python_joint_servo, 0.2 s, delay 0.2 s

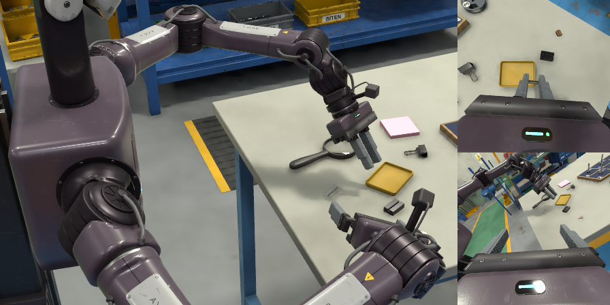R joints 54 65 -42 97 -64 46 -113, 505 -171 212, 4 94 -34, 91 -18 -37, 110. L joints 85 47 -89 79 -52 11 -109, 653 170 70, 35 -49 -80, -81 -59 0, 21. Torso joints 684. Camera 127 -1025 990, 14 81 -57, 98 -20 -4
right.servo_j([0.945, 1.136, -0.728, 1.685, -1.116, 0.805, -1.967])
right.gripper.move(0.110)
left.servo_j([1.488, 0.823, -1.553, 1.385, -0.910, 0.186, -1.903])
left.gripper.move(0.021)
torso.move(0.684)

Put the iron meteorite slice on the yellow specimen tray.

right.servo_j([0.940, 1.140, -0.724, 1.692, -1.113, 0.806, -1.964])
left.servo_j([1.562, 0.521, -1.669, 0.929, -1.042, 0.287, -2.023])
left.gripper.move(0.000)
